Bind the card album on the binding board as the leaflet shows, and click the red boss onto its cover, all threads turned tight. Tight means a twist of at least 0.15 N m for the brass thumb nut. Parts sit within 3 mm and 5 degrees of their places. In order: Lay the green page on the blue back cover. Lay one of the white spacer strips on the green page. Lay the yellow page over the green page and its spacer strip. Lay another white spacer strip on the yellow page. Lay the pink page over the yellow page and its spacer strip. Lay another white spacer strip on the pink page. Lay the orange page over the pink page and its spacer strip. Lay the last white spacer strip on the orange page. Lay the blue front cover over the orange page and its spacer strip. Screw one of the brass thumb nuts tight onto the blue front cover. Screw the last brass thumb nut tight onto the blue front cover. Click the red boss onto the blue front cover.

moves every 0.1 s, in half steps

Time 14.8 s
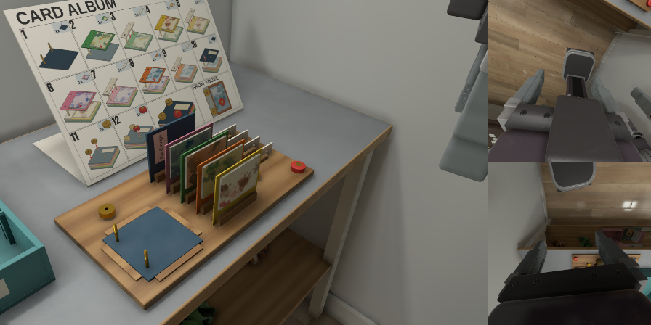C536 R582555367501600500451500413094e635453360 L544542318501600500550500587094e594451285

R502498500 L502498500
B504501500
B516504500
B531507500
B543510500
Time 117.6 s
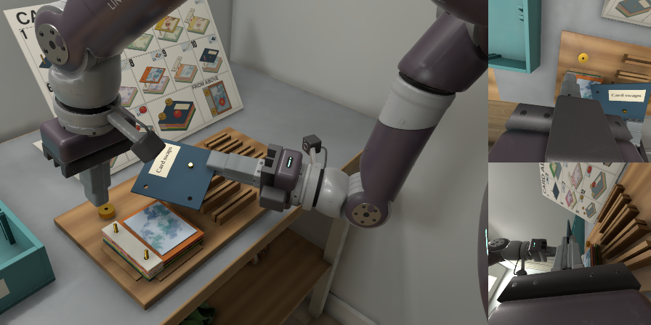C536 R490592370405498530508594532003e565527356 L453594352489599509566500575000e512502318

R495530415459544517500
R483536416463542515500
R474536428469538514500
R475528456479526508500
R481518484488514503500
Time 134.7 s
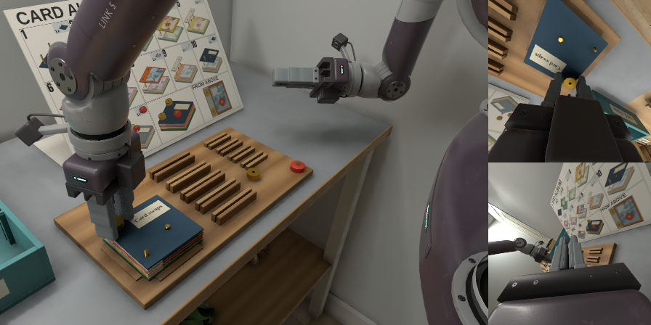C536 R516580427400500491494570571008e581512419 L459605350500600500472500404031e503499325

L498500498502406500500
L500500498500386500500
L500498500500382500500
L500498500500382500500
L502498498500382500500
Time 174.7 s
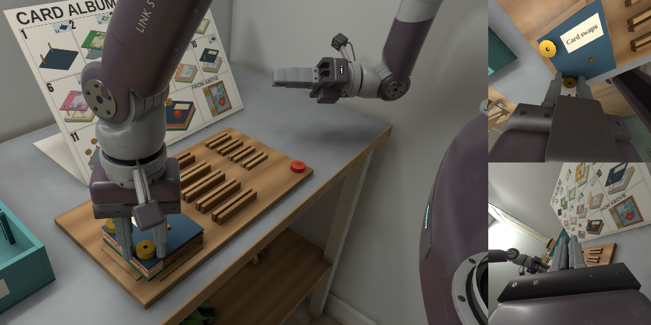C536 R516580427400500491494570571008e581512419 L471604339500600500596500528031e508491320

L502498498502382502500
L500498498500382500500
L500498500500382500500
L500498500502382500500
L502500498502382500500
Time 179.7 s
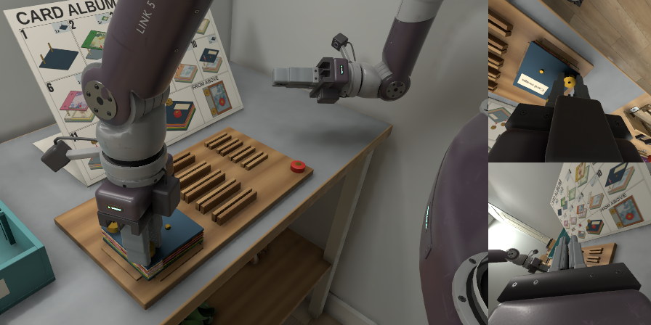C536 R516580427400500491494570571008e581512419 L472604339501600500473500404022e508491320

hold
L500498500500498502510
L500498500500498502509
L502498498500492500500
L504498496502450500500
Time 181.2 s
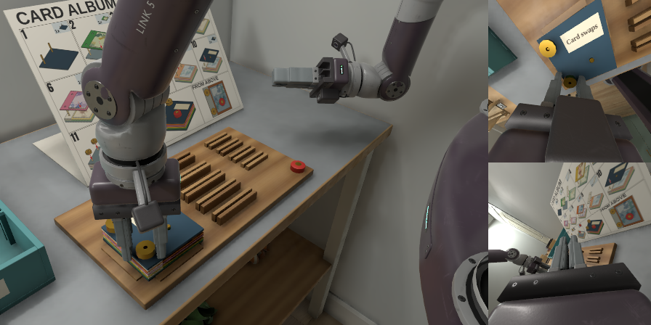C536 R516580427400500491494570571008e581512419 L471604339500600500596500528031e508491320

L502498498500382500500
L502498498502382500500
L502498500502382500500
L500498498500382500500
L500498498500382500500
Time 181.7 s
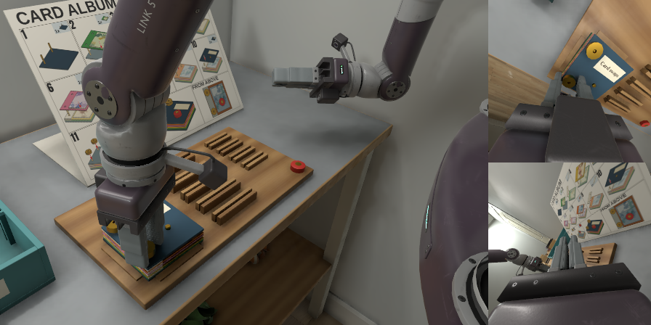C536 R516580427400500491494570571008e581512419 L471604339500600500518500598031e508491320

L502500498502382500500
L502500500502382500500
L500498500500382500500
L500498498500382500500
L502498498500382502500
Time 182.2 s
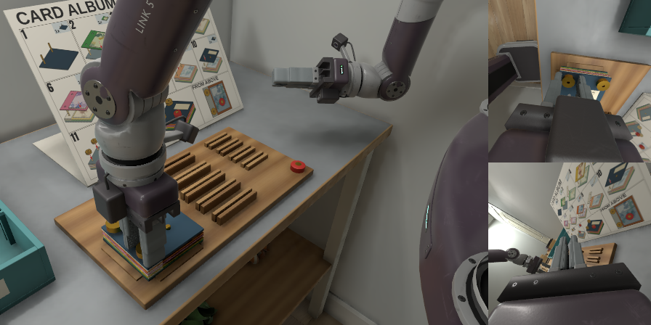C536 R516580427400500491494570571008e581512419 L471604339500600500420501560031e508491320

L502498498500382502500
L502498498502382500500
L502498498502382500500
L500498500500382500500
L500498500500390502500
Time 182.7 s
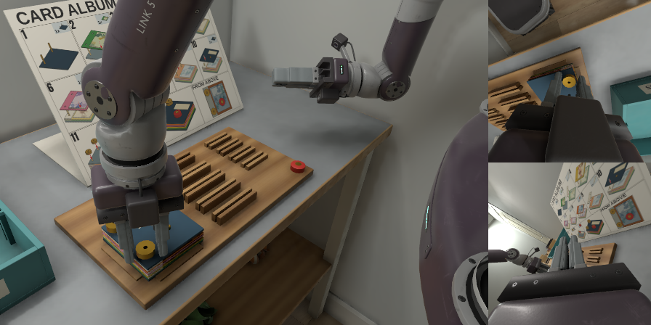C536 R516580427400500491494570571008e581512419 L471604339501600500410500456031e508491320

L502498498500430502500
L502498498500474500485
hold
hold
hold
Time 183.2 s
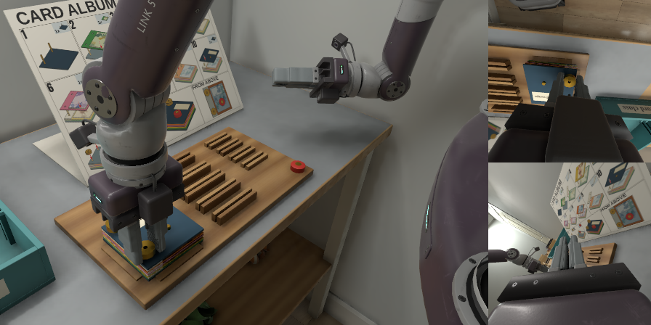C536 R516580427400500491494570571008e581512419 L472604339500600499429500430023e508491320

L500500498502508500500
L500500498500550500490
L500500498500594500500
L500500500500614500500
L500500500500618500500
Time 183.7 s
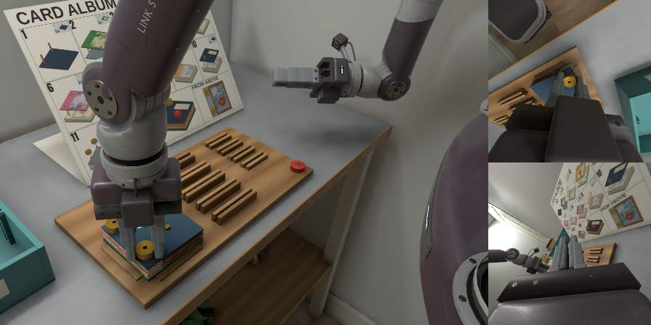C536 R516580427400500491494570571008e581512419 L472604339500600500400500492023e508491320

L500500498500618500500
L500498498500618500500
L500498498500618500500
L500498500498618500500
L500498500498618500500
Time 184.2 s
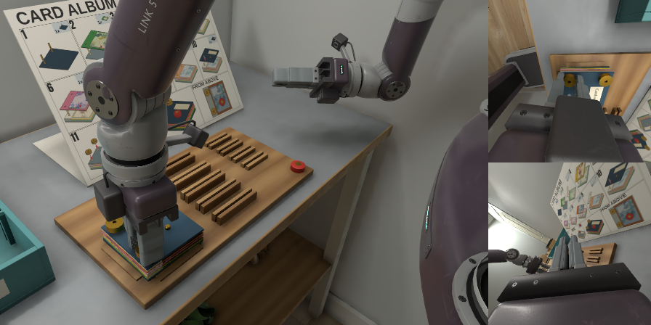C536 R516580427400500491494570571008e581512419 L472604339500600500448500585023e508491319

L500500500500618500500
L498500500500618500500
L498498500498618500500
L498498500498618500500
L498500500500620502500
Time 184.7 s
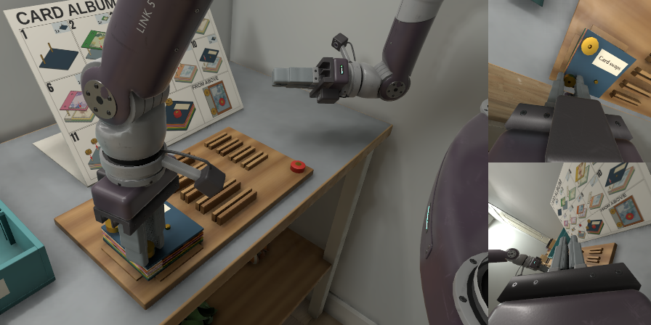C536 R516580427400500491494570571008e581512419 L472604339501600500553500585023e508491319

L500500500500618502500
L498498500500618502500
L500498502498618502500
L500498502498618502500
L500498502500618500500
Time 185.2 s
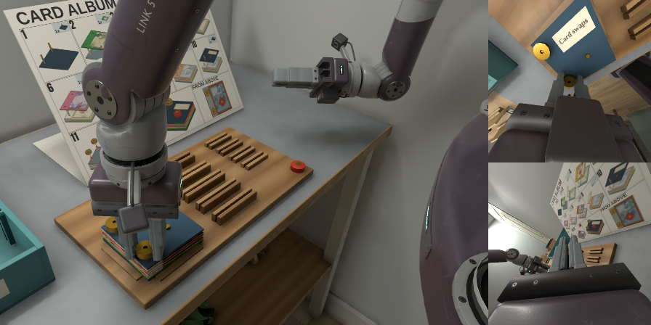C536 R516580427400500491494570571008e581512419 L472604339500600499600500491023e508491320

L500498502500618500500
L500498502500620500500
L500498500500620500500
L500500500500618500500
L502500500500618502500
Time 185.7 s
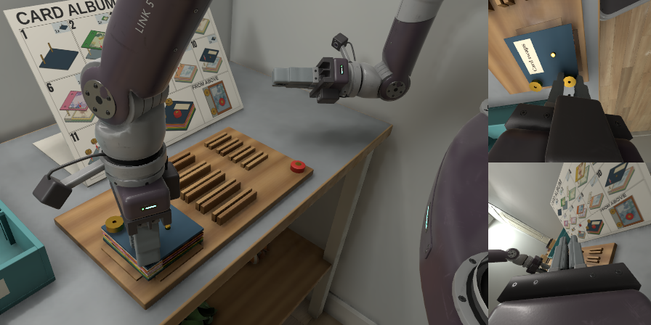C536 R516580427400500491494570571008e581512419 L471604339500600500536499407023e508491320

L502498500500618500500
L500498500500610500500
L500498500500570500500
hold
hold
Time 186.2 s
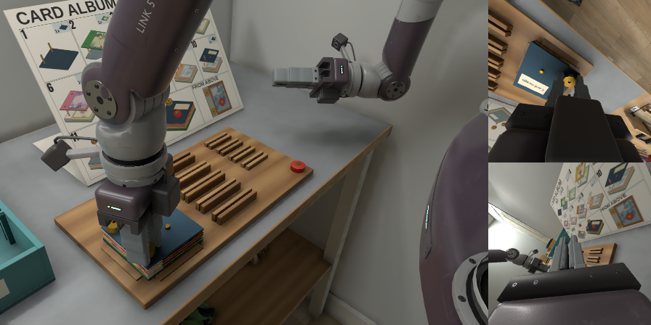C536 R516580427400500491494570571008e581512419 L471604339500600500473500404023e508491320

hold
L502498500500500500510
L502498500500500500508
hold
hold
L500500498500474500500
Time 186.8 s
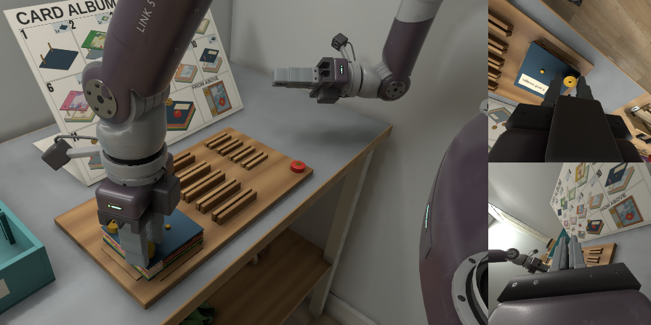C536 R516580427400500491494570571008e581512419 L471604339500600500473500404031e508491320

L500500498500426500500
L502500498502394500500
L502500498502384502500
L502500498500382500500
L502498498500382500500
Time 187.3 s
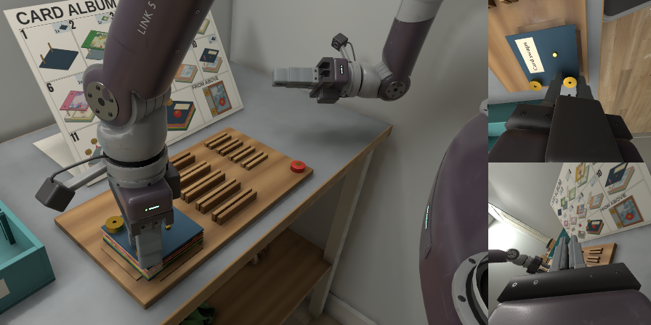C536 R516580427400500491494570571008e581512419 L472605339500600500559500419031e508491320

L500498498500382500500
L500498498500380500500
L502498498502382500500
L502500498502382500500
L502500498500382500500
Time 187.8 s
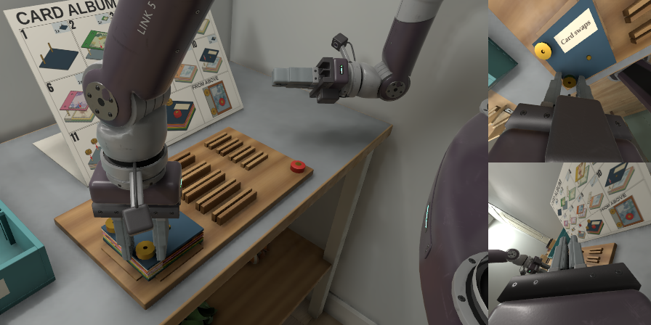C536 R516580427400500491494570571008e581512419 L472605339500600500599500517031e508491319

L500498500500382500500
L500498500502382500500
L502498498502382500500
L502498498500382500500
L502498498500382500500
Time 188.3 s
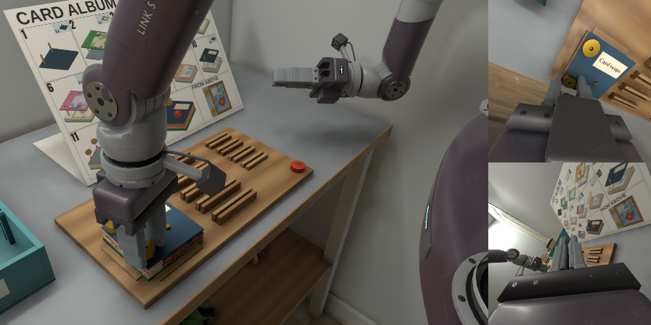C536 R516580427400500491494570571008e581512419 L472605339500600500529500596031e508491320

L500498500502382500500
L500498498502382500500
L502498498500382500500
L502500498500382500500
L502500500502382502500
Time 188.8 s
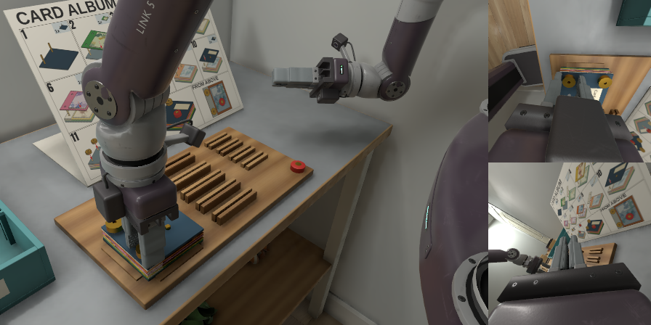C536 R516580427400500491494570571008e581512419 L471605339500600500427501569031e508491320

L500498498502382502500
L500498498502382500500
L500498500500382500500
L502498500500382500500
L502498498502382500500
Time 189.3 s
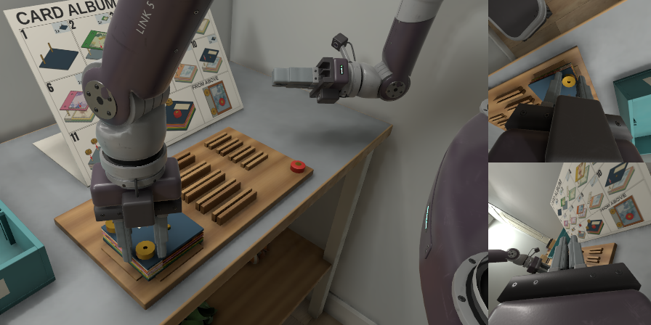C536 R516580427400500491494570571008e581512419 L471605339500600500406500466031e508491320

L502498498502408500500
L502498498500454500500
L500498498500488500485
hold
hold
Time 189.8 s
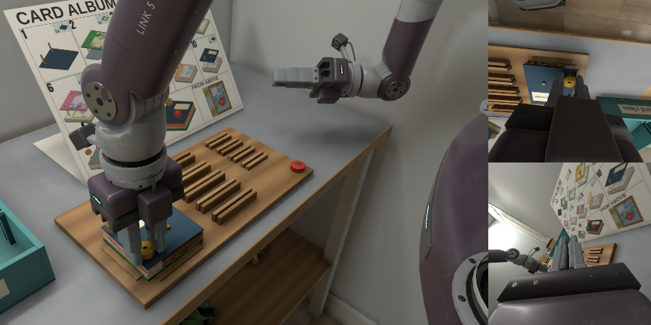C536 R516580427400500491494570571008e581512419 L471604339500600500429500430024e508491319

hold
L502500500500526500500
L502500500500574500490
L500500500500608500500
L500500500500618500500
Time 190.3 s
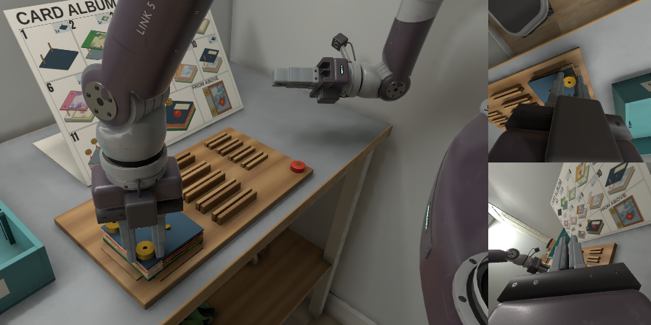C536 R516580427400500491494570571008e581512419 L472604339500600500402500481023e508491320

L500498498500618500500
L500498498500618500500
L500498498498618502500
L500498500498618502500
L500498500500618500500
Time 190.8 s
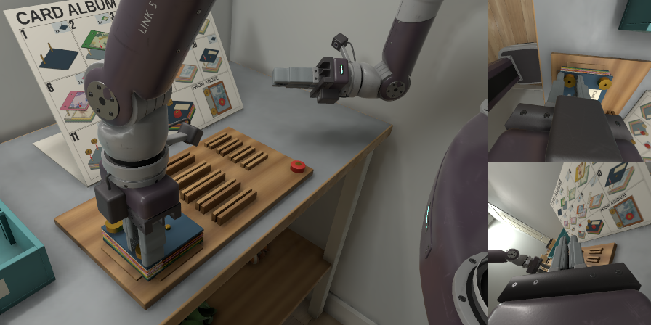C536 R516580427400500491494570571008e581512419 L472605339500600500439500579023e508491320

L500498500500618500500
L500498500500618500500
L498498500498618500500
L498498500498618500500
L498500500500618500500
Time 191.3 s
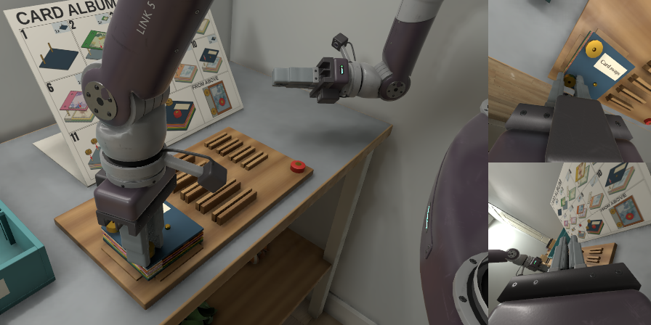C536 R516580427400500491494570571008e581512419 L472604339501600500543500590023e508491319

L500500500500618502500
L500500500500618502500
L500498500498618502500
L500498502498618502500
L500498502500618502500
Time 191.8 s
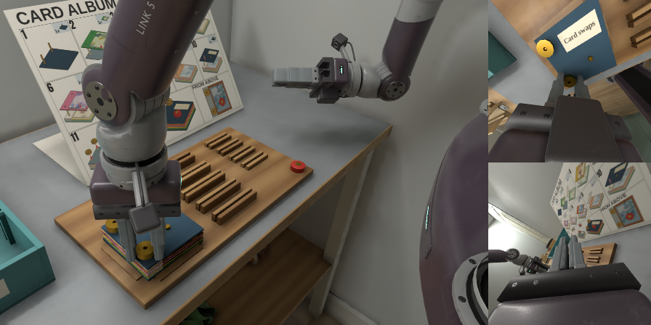C536 R516580427400500491494570571008e581512419 L472605339500600500600500502023e508491320

L500498502500620500500
L500498502500618500500
L500498500500618500500
L500498500500618500500
L500498500500618502500
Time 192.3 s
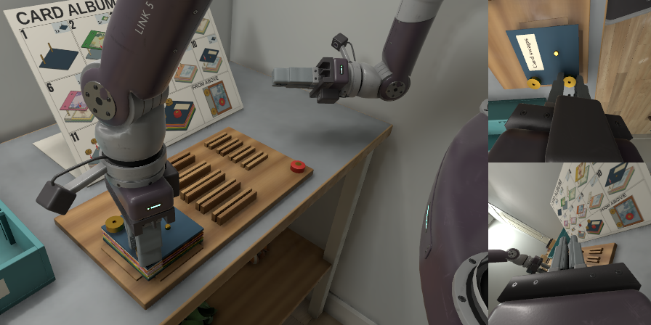C536 R516580427400500491494570571008e581512419 L471605339501600500546499411023e508491320

L502498500500618502500
L502498500500620500500
L502498500500592500500
L500498500500544500500
L500498500500512500500
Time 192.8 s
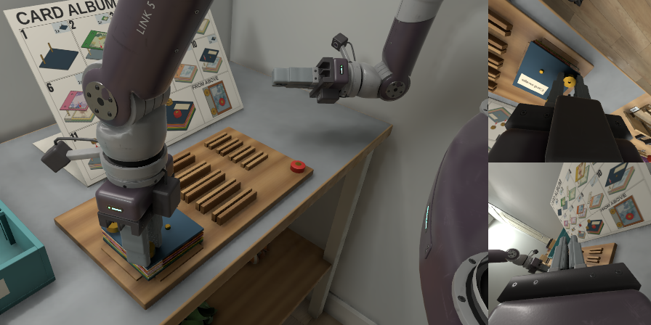C536 R516580427400500491494570571008e581512419 L471605339500600500473500404023e508491320

hold
hold
L502498500500500500510
L502498500500500500507
hold
hold
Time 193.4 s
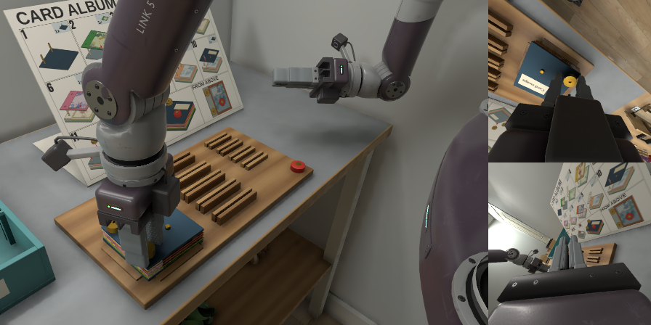C536 R516580427400500491494570571008e581512419 L471604339500600500473500404030e508491320

L500500496500474500500
L500500498500428500500
L502500498500394500500
L502500498502384502500
L502500498502384502500
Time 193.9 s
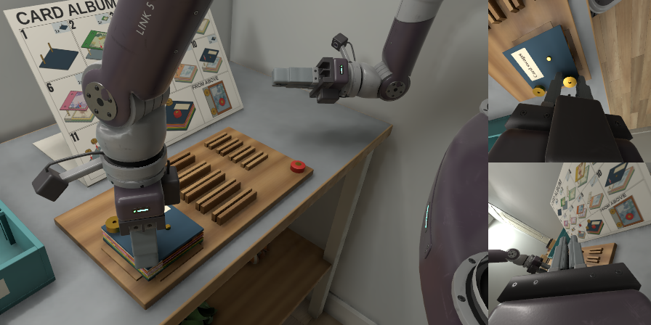C536 R516580427400500491494570571008e581512419 L471605339500600500539500408030e508491320

L502498498500384500500
L500498498500384498500
L500498500500384500500
L502498500500384500500
L502498498502382500500
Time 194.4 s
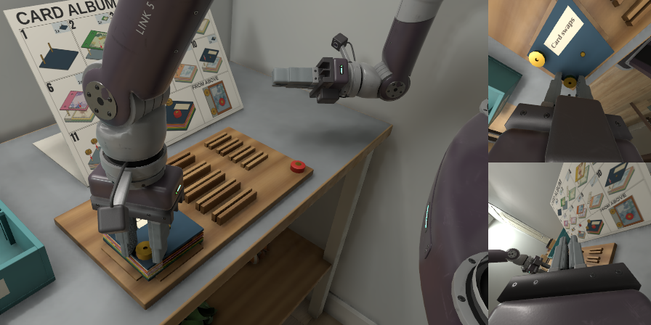C536 R516580427400500491494570571008e581512419 L471605339500600499600500492030e508491320

L502498498502382500500
L502500498500384500500
L500500498500384500500
L500498498500384500500
L502498498502384500500
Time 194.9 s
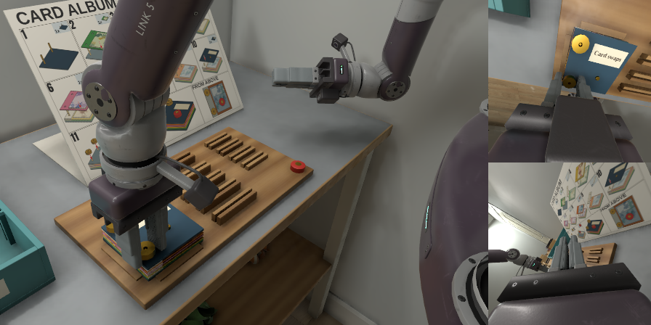C536 R516580427400500491494570571008e581512419 L471605339500600499553500585030e508491320

L502498500502384502500
L502498500500384500500
L500498498500384500500
L500498498502384500500
L502498498502384500500
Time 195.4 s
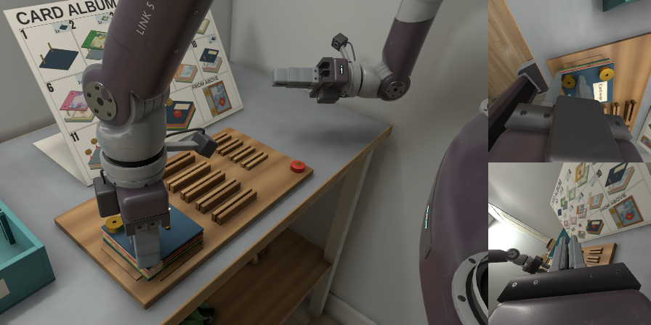C536 R516580427400500491494570571008e581512419 L471605339500600500449500586030e508491320

L502498498502384500500
L500500500500384500500
L500500500500382500500
L502498498500382502500
L502498498500410502500
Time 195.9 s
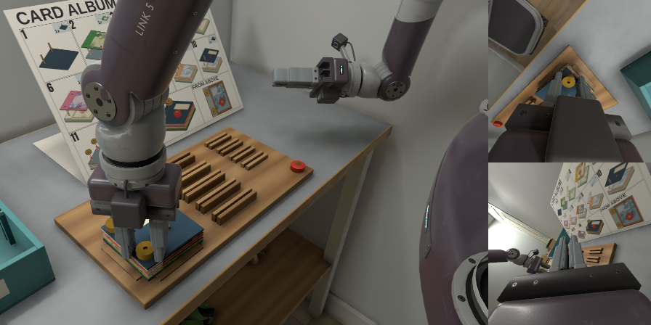C536 R516580427400500491494570571008e581512419 L471605339500600500400500494030e508491320

L502498498502456500500
L500498498502490500469
L500498498500500500500
hold
hold
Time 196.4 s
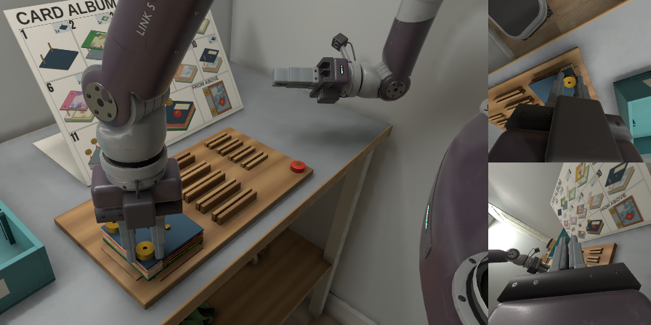C536 R516580427400500491494570571008e581512419 L472605339500600500403500475023e508491320

L500498500500526500500
L500498500500570500500
L500498500500602500500
L500498500500612502500
L500498500500612502500
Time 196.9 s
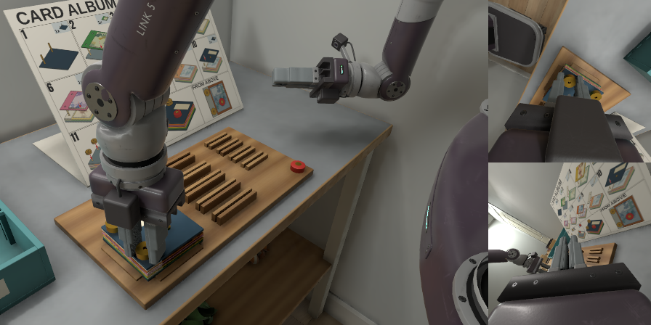C536 R516580427400500491494570571008e581512419 L472605339500600500408500539023e508491320

L500498500500612500500
L500498500500612500500
L500498500500612500500
L500498500500614500500
L500498500500614502500
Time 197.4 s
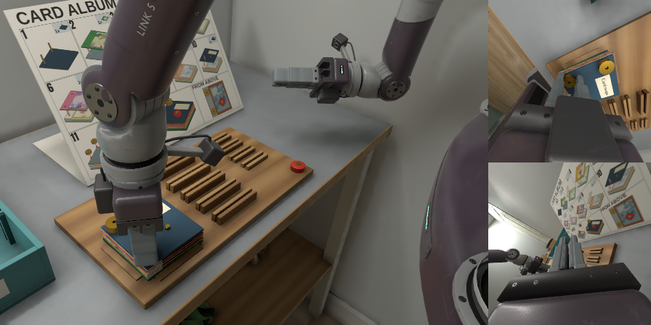C536 R516580427400500491494570571008e581512419 L472605339501600500488500599023e508491320

L500498500500612502500
L500498500498612500500
L500498500498612500500
L500498500500614500500
L502498498500612500500
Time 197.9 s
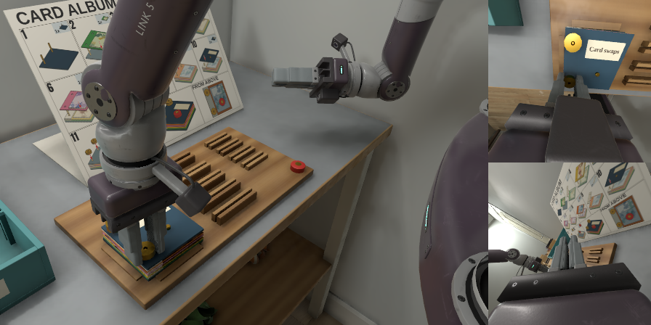C536 R516580427400500491494570571008e581512419 L471605339500600500580500560022e508491320

L502498498500612500500
L502498498500614502500
L500498498500614502500
L500498498498590500500
L500498498498546500500
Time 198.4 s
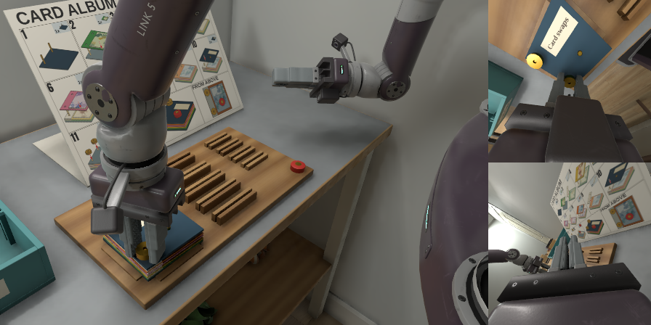C536 R516580427400500491494570571008e581512419 L472605339500600500595500469022e508491320

hold
hold
L500498500500504502514
hold
hold
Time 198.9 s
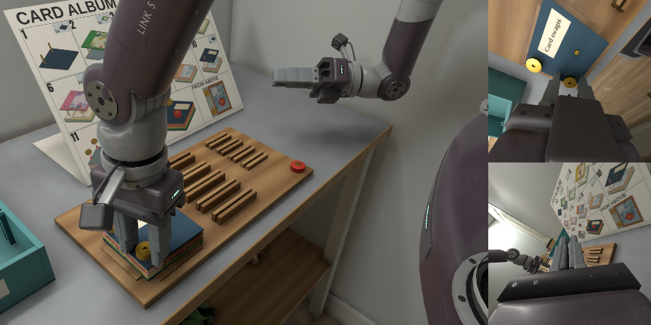C536 R516580427400500491494570571008e581512419 L471605339500600499593500463036e508491320

hold
hold
L502498498
L502494498502500500508
L509484507
L519474518500498500500
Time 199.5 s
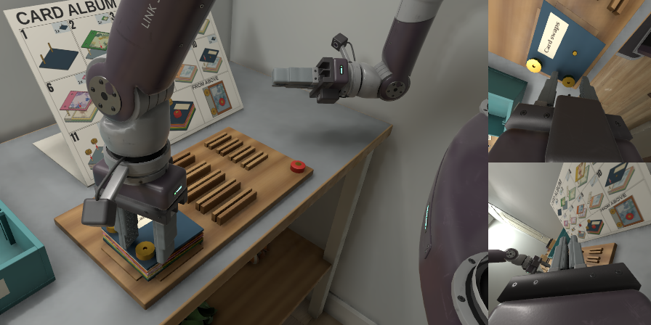C536 R516580427400500491494570571008e581512419 L473603340500600500593500462044e509490320

L541474539
L561482561
L574490576
L580494583
L582498583
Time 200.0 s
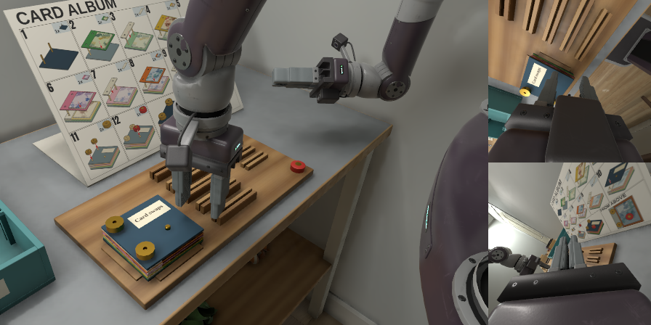C536 R516580427400500491494570571008e581512419 L490599359499600499593501463044e519486328

L584500583502500498500
L585500585
L583498585
L583498585
L583500585
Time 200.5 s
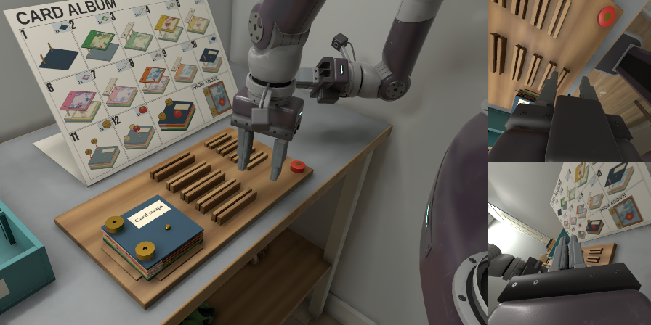C536 R516580427400500491494570571008e581512419 L512599381499600499593501463044e532488341

L578506577
L569512568
L557518559
L548524548
L535522535
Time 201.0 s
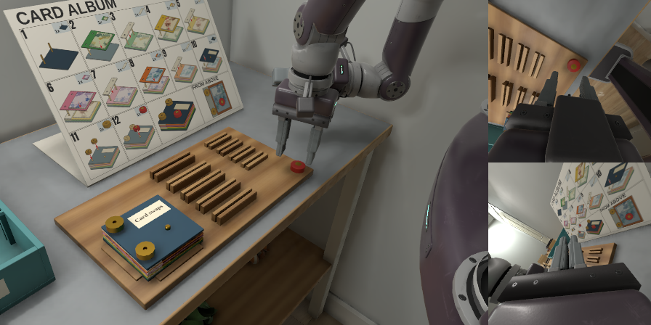C536 R516580427400500491494570571008e581512419 L528604398499600499593500463044e541495352

L522514522
L511506509
L504500502
hold
hold
L500508498
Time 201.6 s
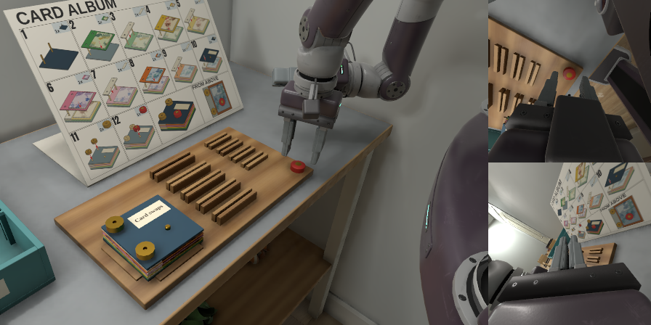C536 R516580427400500491494570571008e581512419 L530605400500600500593500463044e542497354

L500518498
L500524498
L500522498
L500518498
L500512498
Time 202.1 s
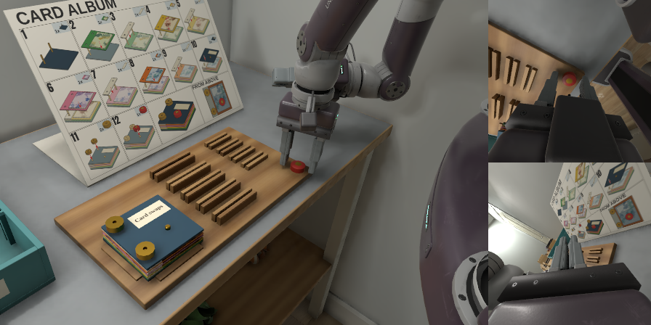C536 R516580427400500491494570571008e581512419 L530611400500600499593500463044e541501356

L500506498
hold
hold
L500498496500500500460
L500498496500500500460
